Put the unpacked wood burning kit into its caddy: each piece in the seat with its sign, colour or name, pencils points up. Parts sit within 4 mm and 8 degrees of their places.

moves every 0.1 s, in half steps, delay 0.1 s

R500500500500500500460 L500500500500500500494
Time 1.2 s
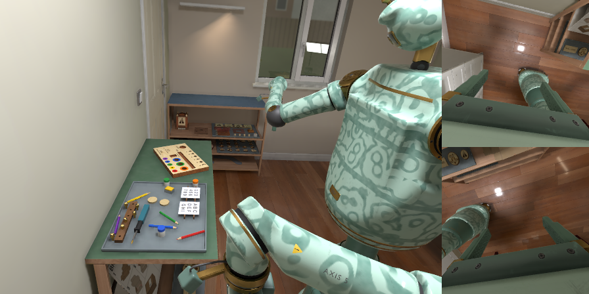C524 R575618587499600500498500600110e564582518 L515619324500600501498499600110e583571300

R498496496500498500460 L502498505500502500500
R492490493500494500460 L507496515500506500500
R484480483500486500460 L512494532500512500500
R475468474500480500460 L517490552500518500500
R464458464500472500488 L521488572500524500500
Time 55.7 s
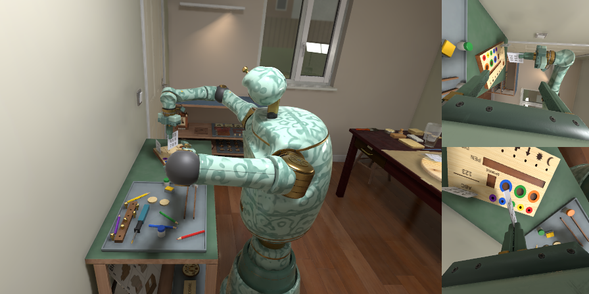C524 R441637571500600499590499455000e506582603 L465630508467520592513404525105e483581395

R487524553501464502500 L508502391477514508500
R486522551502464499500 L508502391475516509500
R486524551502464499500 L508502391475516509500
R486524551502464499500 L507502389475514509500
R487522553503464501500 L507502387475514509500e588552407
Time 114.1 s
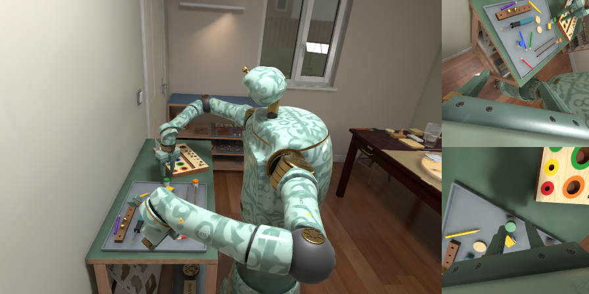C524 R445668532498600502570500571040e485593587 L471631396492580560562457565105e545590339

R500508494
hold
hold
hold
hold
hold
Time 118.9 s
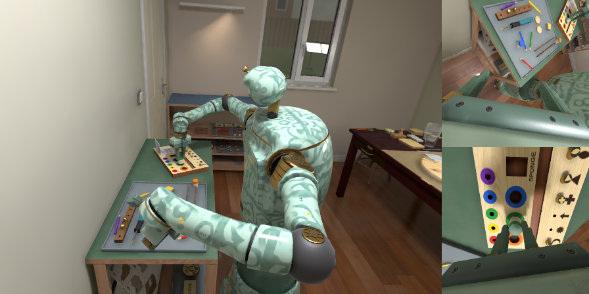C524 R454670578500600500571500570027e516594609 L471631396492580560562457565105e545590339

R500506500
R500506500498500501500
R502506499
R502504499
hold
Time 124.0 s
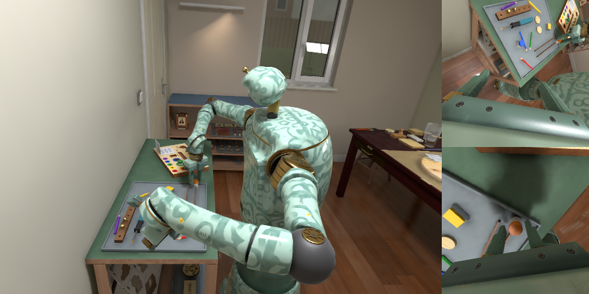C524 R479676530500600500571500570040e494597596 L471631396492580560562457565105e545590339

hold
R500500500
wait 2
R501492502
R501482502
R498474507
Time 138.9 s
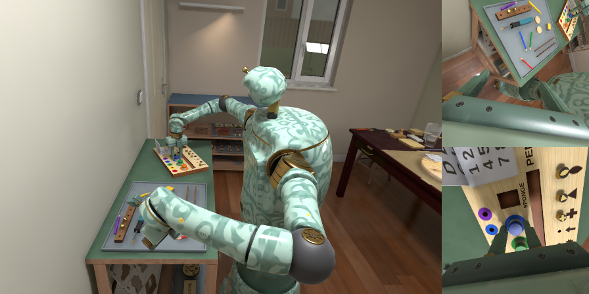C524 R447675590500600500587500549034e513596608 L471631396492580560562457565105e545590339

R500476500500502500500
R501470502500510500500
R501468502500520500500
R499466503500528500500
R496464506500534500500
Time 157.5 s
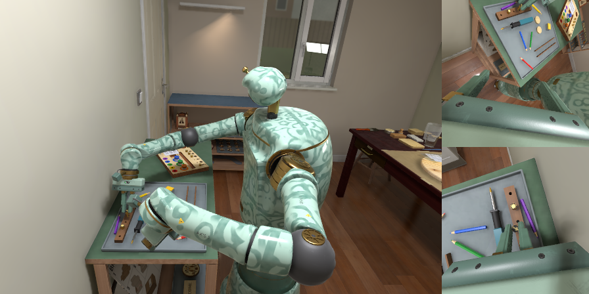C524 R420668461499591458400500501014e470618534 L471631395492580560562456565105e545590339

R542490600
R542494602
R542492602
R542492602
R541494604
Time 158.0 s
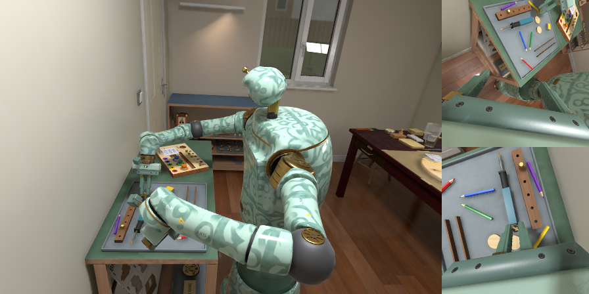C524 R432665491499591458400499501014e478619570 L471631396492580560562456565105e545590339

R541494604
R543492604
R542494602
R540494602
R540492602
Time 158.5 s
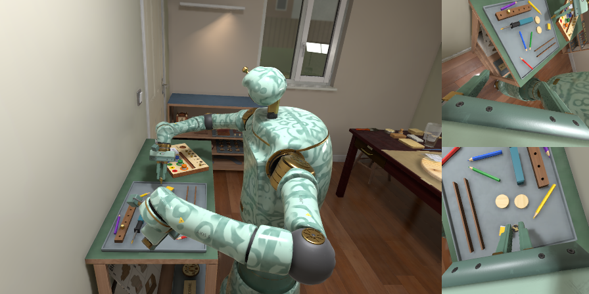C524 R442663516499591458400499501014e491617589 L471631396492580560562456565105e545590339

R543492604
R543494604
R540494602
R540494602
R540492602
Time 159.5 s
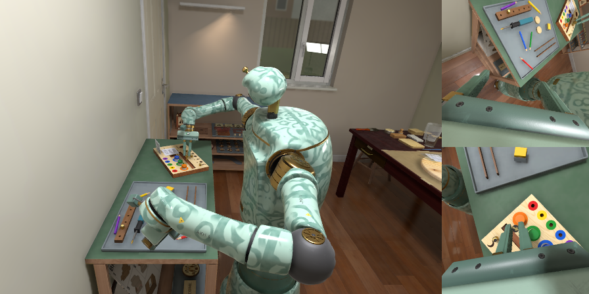C524 R465660572499591458400499501014e531595613 L471631396492580560562457565105e545590339

R536518591
R528532568
R520542544
R510536522
R503524508
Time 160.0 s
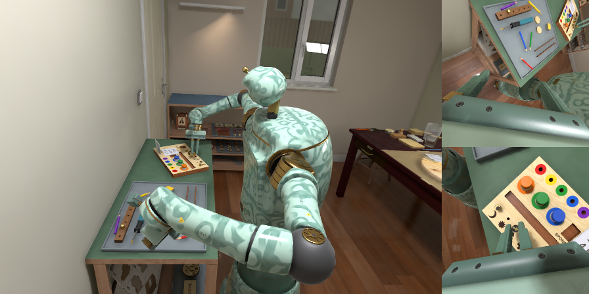C524 R472667591499591458400499501014e539588614 L471631396492580560562457565105e545590339

R500512500
hold
hold
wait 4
R501500502
R499502504
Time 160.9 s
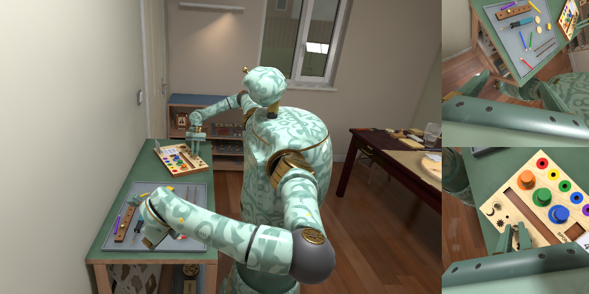C524 R472670592499591458400499500014e538589614 L471631396492580560562457565105e545590339

hold
R499500503
R500502500
R500506500
R500508500
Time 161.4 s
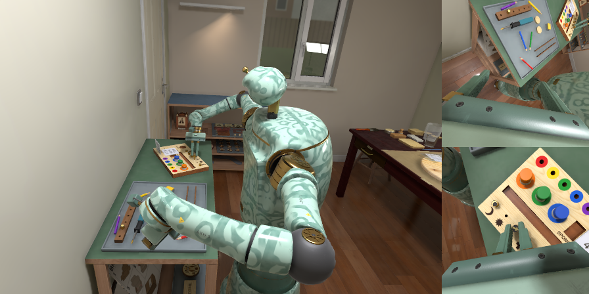C524 R472670592499591458400499500014e538590614 L471631396492580560562457565105e545590339

R502506499
R502504499
hold
hold
hold
R500504500
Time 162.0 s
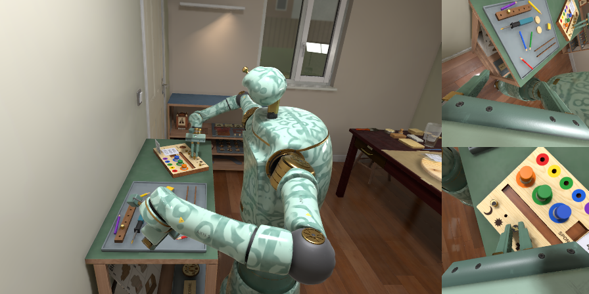C524 R472672592499591458400499501014e537590614 L471631396492580560562457565105e545590339

R500510500
R502514499
R502514499498500501508
hold
R500502500500500500500
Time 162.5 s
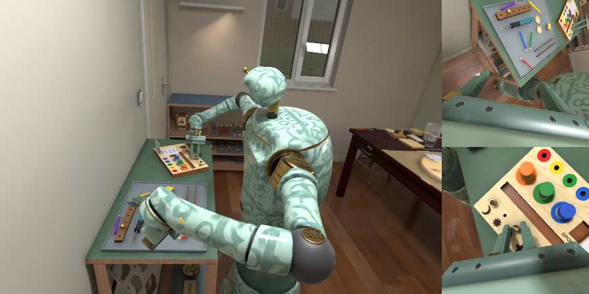C524 R472675592499590457400499501022e536591614 L471631396492580560562457565105e545590339

hold
hold
hold
hold
R500488500
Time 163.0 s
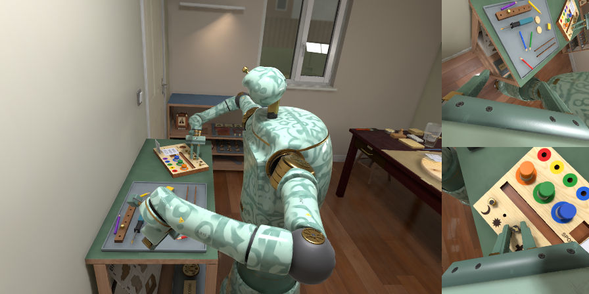C524 R472675592499590457400499501022e536592614 L471631396492580560562457565105e545590339

R501478502501498502500
R497476503503488503500
R491482505503478503540
R484488510504470505540
R481490511506464506540
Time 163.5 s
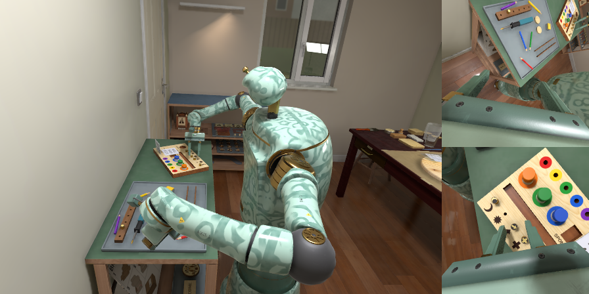C524 R471670593502591459401497489056e536591614 L471631396492580560562457565105e545590339

R479492512507464508540
R477494514507464508526
R477496514506464506500
R476496515506464506500
R476496515507464508500
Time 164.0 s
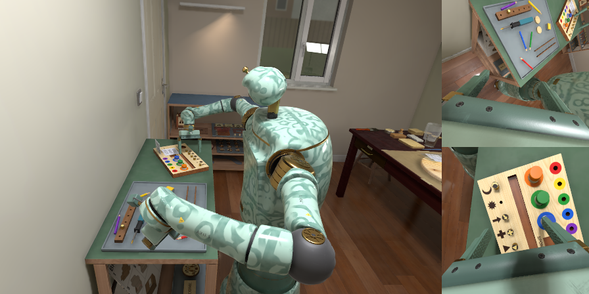C524 R464669597509594467411492455106e530597613 L471631396492580560562457565105e545590339

R475496513507464508500
R475498513507464508500
R476498515507462508500
R476498515506462506500
R476496515506464506500e473504490
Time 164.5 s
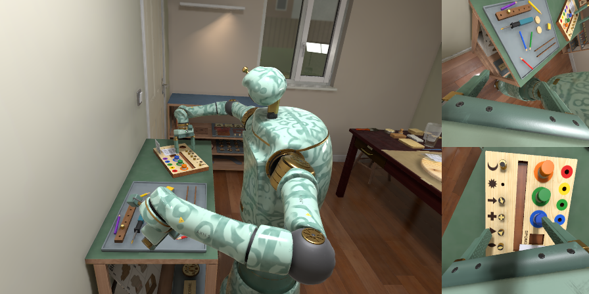C524 R457668601512597477436490424106e521603611 L471631396492580560562457565105e545590339

R475496513507464508500
R475496513505464509500
R476500515507464508500
R474498516507464508500
R476496515506464506500
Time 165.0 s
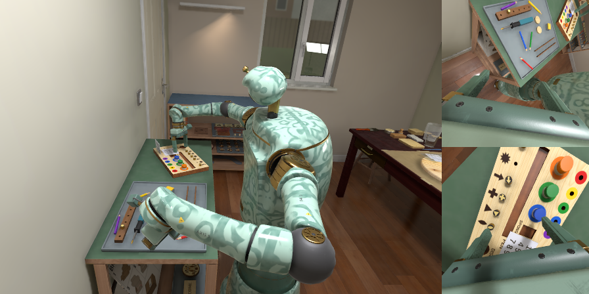C524 R450668605512598487464492407106e516604609 L471631396492580560562457565105e545590339

R475496513507464508500
R473498514507464508500
R474500516507464508500
R474500516507464508500
R473502514506464506500
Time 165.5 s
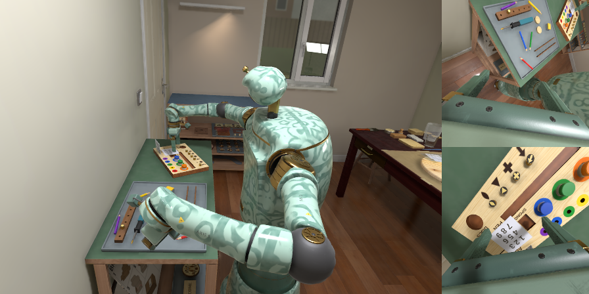C524 R442667610507600497502497400106e510605606 L471631396492580560562457565105e545590339

R473504514506464506500
R475506513505464509500
R477510512505464509500
R481512511507466508500
R486514507506472506500
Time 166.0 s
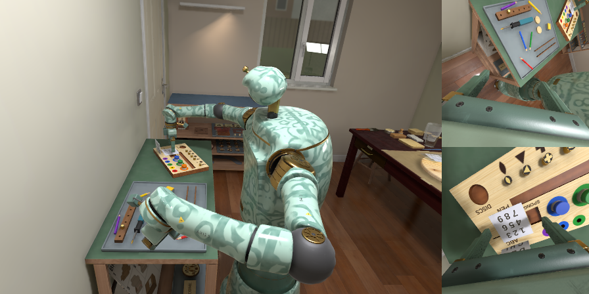C524 R436669613501600503533503406106e507606604 L471631396492580560562457565105e545590339

R491514503504478505500
R496510501501486504500
R498504501501492502500
hold
R500500500500498500500
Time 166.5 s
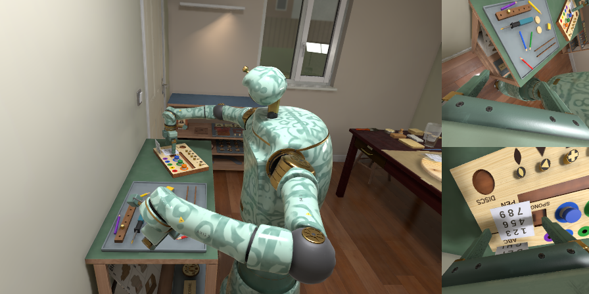C524 R434672614497600506547506412106e507607604 L471631396492580560562457565105e545590339

hold
hold
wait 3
R502504499500502500500
R504510499
R502516499500502500500
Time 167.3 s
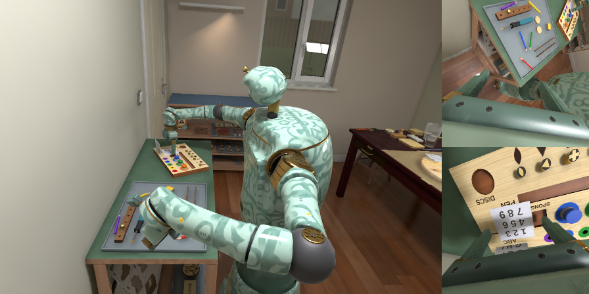C524 R434673614497600506547506412106e507607603 L471631396492580560562457565105e545590339

R502516499
R502514499
R500512500
R500510500
R500506500
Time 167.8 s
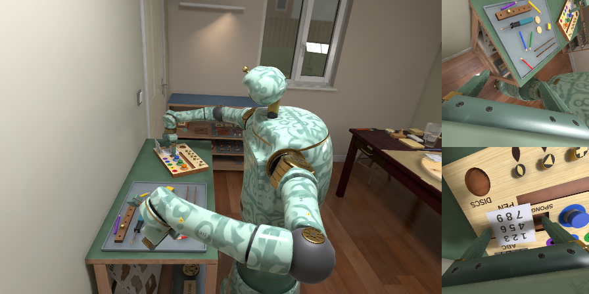C524 R434677614497600506546506412106e506609603 L471631396492580560562457565105e545590339

hold
R502500499
R502500499500500500488
hold
hold
hold
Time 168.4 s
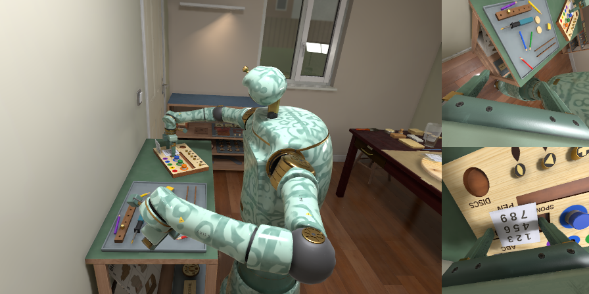C524 R434678614497600506546506412095e506609603 L471631396492580560562457565105e545590339

R500498500500500500488
hold
hold
hold
hold
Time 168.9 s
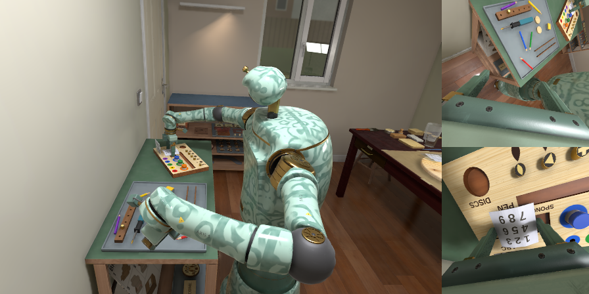C524 R434678614497600506546506412083e506609603 L471631396492580560562457565105e545590339

R502498499496500499500
R502494499492500496500
R500492500492500496500
R500494500492500496500
R503496501495504498500
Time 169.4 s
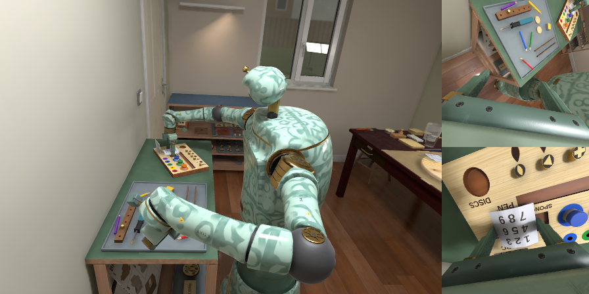C524 R434677613499600501546501411083e504609602 L471631396492580560562457565105e545590339

R504498505500508500500
R506498506500518500500
R509500507500528500500
R512500511500534500500
R512500511500534500500
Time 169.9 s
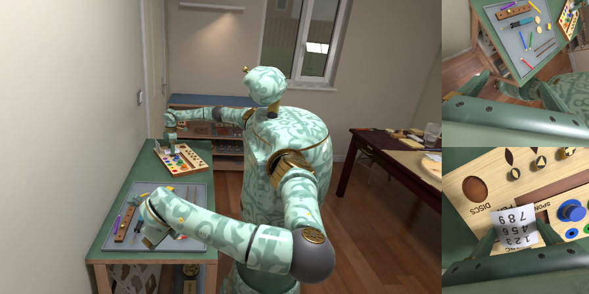C524 R435677615500600499534499406083e505609602 L471631396492580560562457565105e545590339

R510498511500536500500
R510498511500538500500
R512500511500536500500
R512500511500536500500
R512498509500536500500
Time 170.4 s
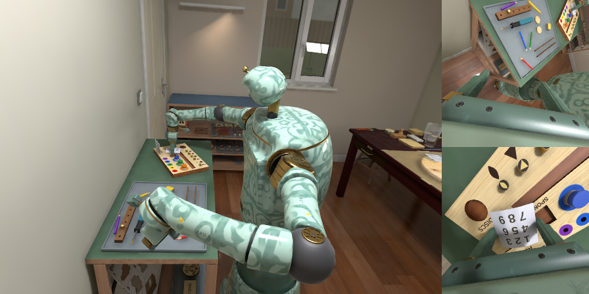C524 R439677618500600499500499400083e508609604 L471631396492580560562457565105e545590339

R512498509500536500500
R512500511500536500500
R512500511500536500500
R512500509500534500500
R509500507500528500500
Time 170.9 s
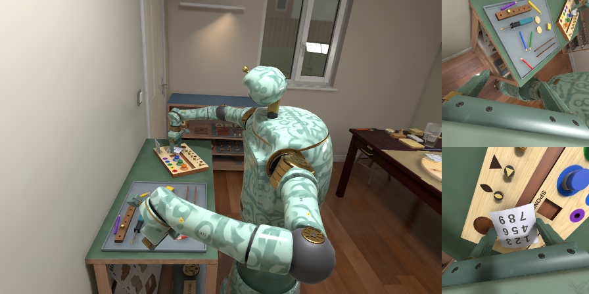C524 R442677620500600499465499406083e511608606 L471631396492580560562457565105e545590339

R506498506500520500500
R506498504500514500500
R503502501498506501500
R500504500494500502500
R500504500491500505500
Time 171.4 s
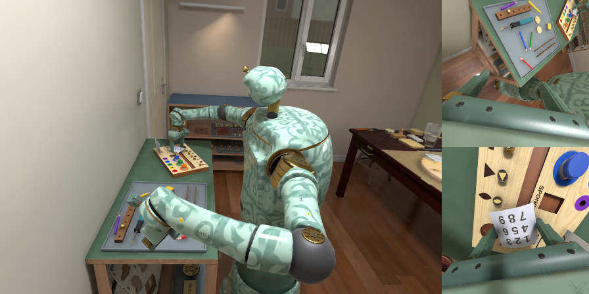C524 R443677622499600499449499414083e512608606 L471631396492580560562457565105e545590339

R502504499489500506500
R502504499
R500502500496500501500
R500500500
hold
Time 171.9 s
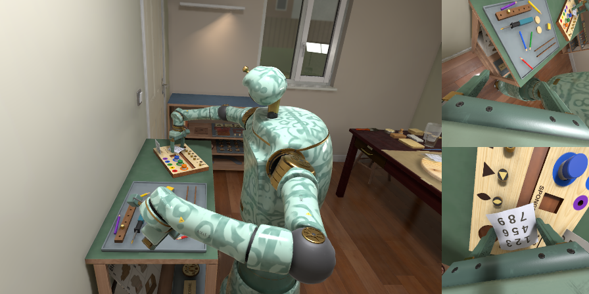C524 R443678622496600492449491414083e513608606 L471631396492580560562457565105e545590339

hold
R500494500
R500488500
R502482499
R502480499
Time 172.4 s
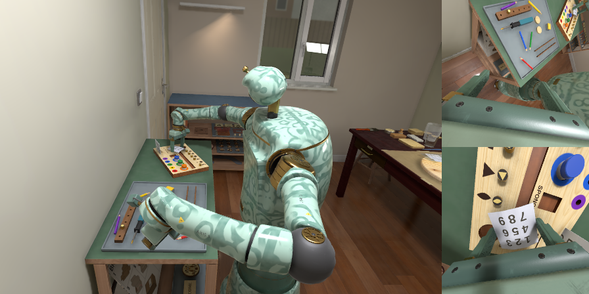C524 R443676622496600492449491414083e513608607 L471631396492580560562457565105e545590339

R500474500
R501468496500498500500
R510462473502494499500
R517460445503492501500
R523472422500490500500
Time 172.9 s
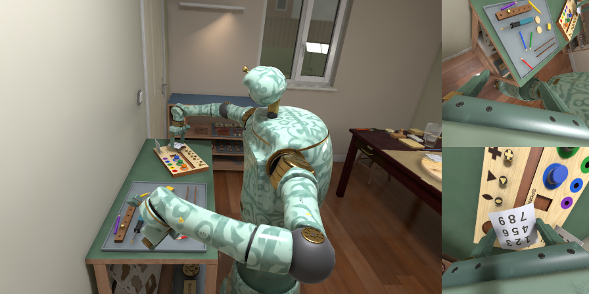C524 R444669619496600493451492413083e516605608 L471631396492580560562457565105e545590339

R527486403500488500500
R527496397502486499500
R528500394500486500500
R530502394499488498500
R530502394499488498500
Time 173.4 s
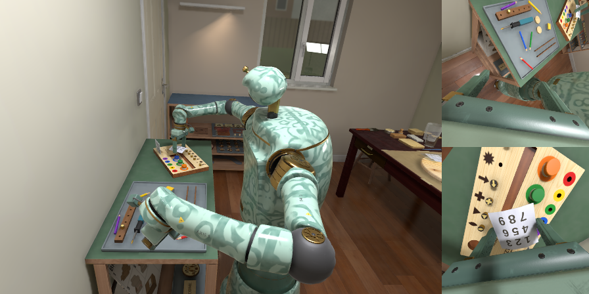C524 R450665594497600495461494408083e522601611 L471631396493580560562457565105e545590339

R528500394500486500500
R528500394500486500500
R530500394501486497500
R530500394501486497500
R529500396500488500500
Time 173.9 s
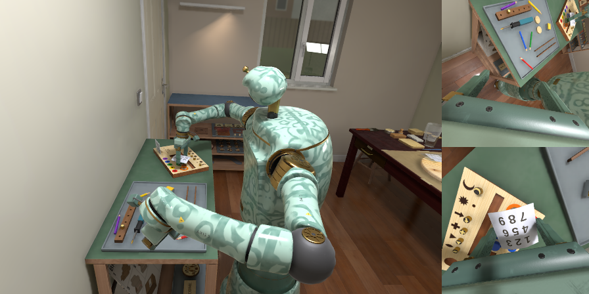C524 R458665565498600496473496404083e518605609 L471631396492580560562457565105e545590339

R527500397500488500500
R529500396502486499500e441528464
R529500396502486499500
R529500396500488500500
R529500396500488500500
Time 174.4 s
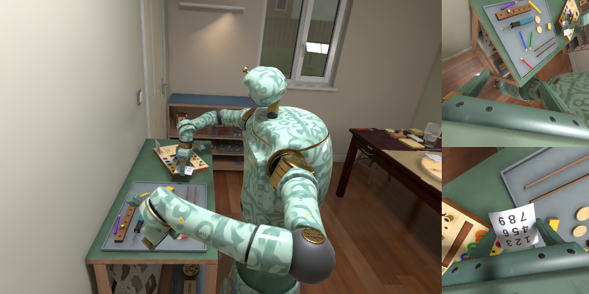C524 R467666533499600498486498401083e499615597 L471631396493580560562457565105e545590339

R530500398502486499500
R528504399501486497500
R527514401499488498500
R526526410500488500500e451514422
R519536434500490500500e462500441
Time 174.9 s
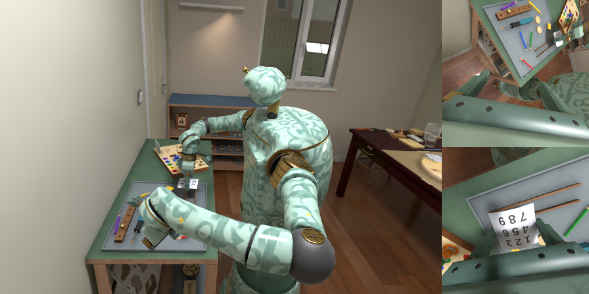C524 R474668508500600499497499400083e485621579 L471631396492580560562457565105e545590339

R513542459500492500500e480504462
R506536481500494500500
R502524495
R502512499
hold
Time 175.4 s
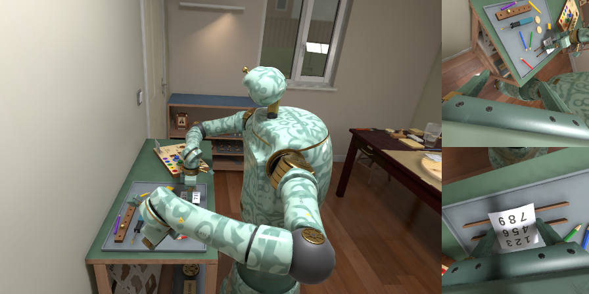C524 R477677497500600500504500400083e479623569 L471631396492580560562457565105e545590339

hold
hold
hold
R500506500
R500510500
R502510499
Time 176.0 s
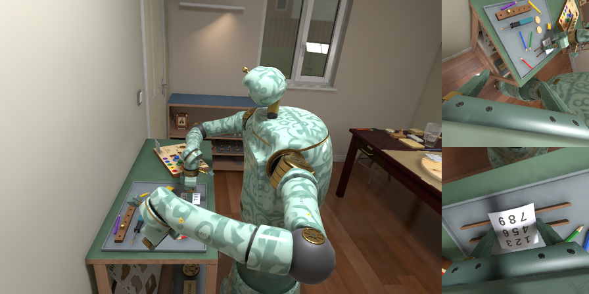C524 R476678497500600500504500400083e480624569 L471631396492580560562457565105e545590339

R503508501500500500514
hold
hold
hold
hold
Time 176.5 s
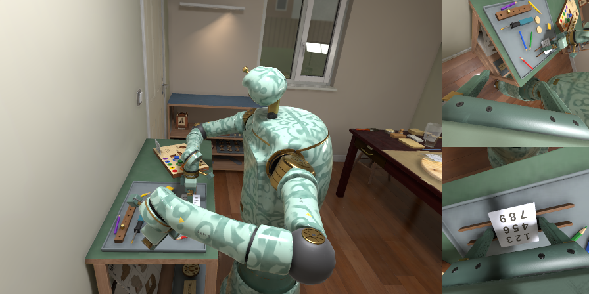C524 R477680497500600500504500400097e480624569 L471631396492580560562457565105e545590339

hold
R500488500 L501504510498502501493
R498472501500498500500 L502508525496506501500
R489456512497488499500 L504516547495510504500e478490504
R477442525497476497460 L504524566494514506500e467486508
R465434538497468497460 L505530585490518508500
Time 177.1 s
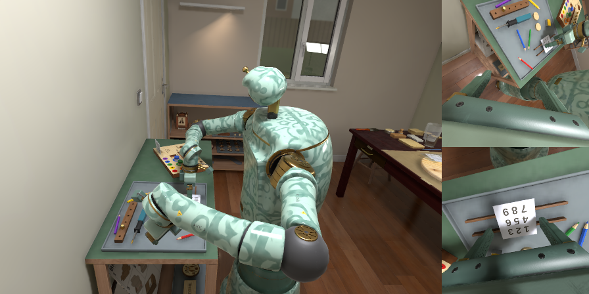C524 R474671500501600499513498401097e479618573 L472635405495582557568461562098e540588340

R457430547497464497460 L506536595488520508500
R452430551496462495460 L506536600491522510500
R450430552496462495468 L506536602491522510500
R450430552496462495500 L508536599491522510500
R453432553496462495500 L508536599491522510500e411488555
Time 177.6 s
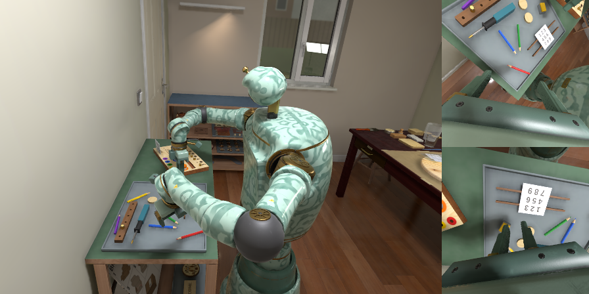C524 R462653512505600495544494410025e482605582 L473644430499587550581472552098e523586346

R453432553495462498500 L506536600491520510500
R451430553495462498500 L506536600491520510500
R450430552497462497500 L506538602491522510500
R452432551497462497500 L504538601491522510500
R453432553497462497500 L503536599489520510500
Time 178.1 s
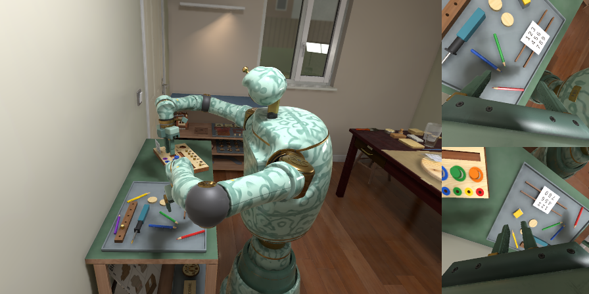C524 R449634526511599493572487432025e485591587 L475655457501591542592483535098e499585365

R453430553497462497500 L506536600489520510500
R452430551496462495500 L506536600491520510500
R454434550497464497500 L503536599491522510500
R462444541499468498500 L502536597491522510500
R472456533499474498500 L504536594491520510500
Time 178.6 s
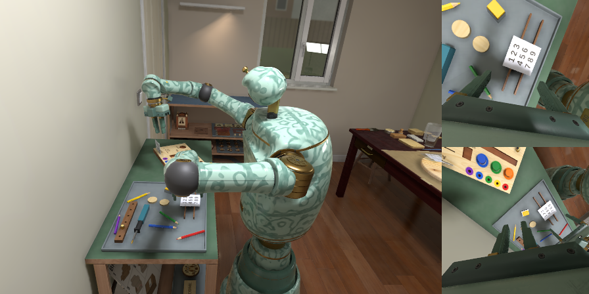C524 R436616541517598493590482461025e485577584 L477665484500595532598494517098e482588395

R481470524499482498500 L504534577492516507500
R488482513500490500500 L502530559494512506500
R495490504 L500524536496508506500
R500496500500498500500 L500518517499504503500
L500510506501502502500
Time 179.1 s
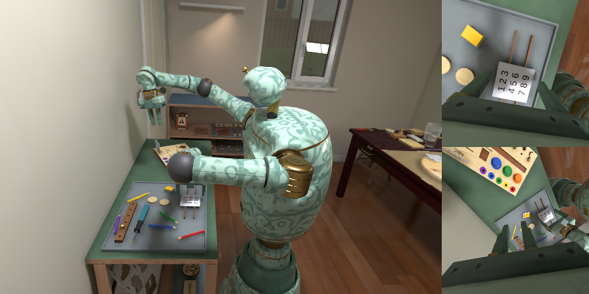C524 R432609545519598494594480472025e484570580 L477674501499597526600500504098e479594418

hold
hold
hold
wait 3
L501506497e501496502
L501514497
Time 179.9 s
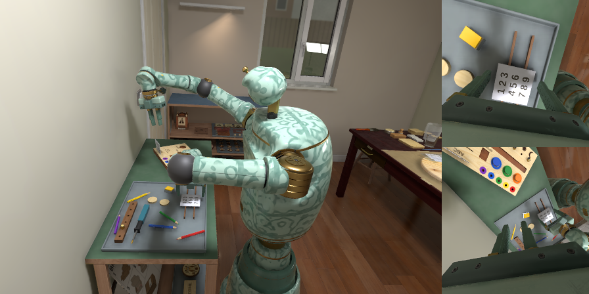C524 R432610545519598494594480473025e484570580 L477675501498597526600501504098e479595419

L501520497
L502524499
L502520499
L502512499
hold
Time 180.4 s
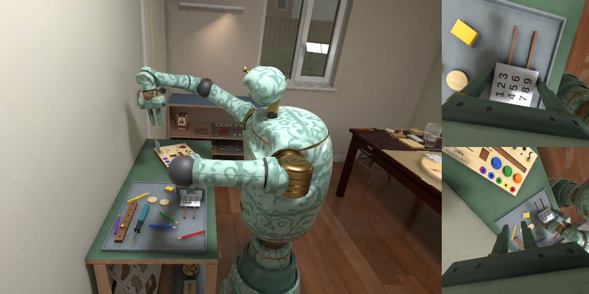C524 R432610545519598494594480473025e484570580 L477680501498597526600501504098e479598420

L500500500
L500500500499500498485
hold
hold
hold
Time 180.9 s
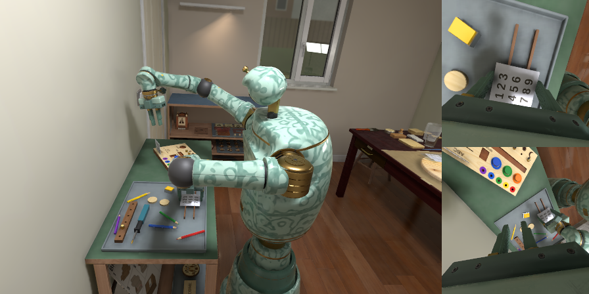C524 R432610545519598494594480473025e484570580 L477681501499597526600500504083e479598420

hold
hold
hold
hold
hold
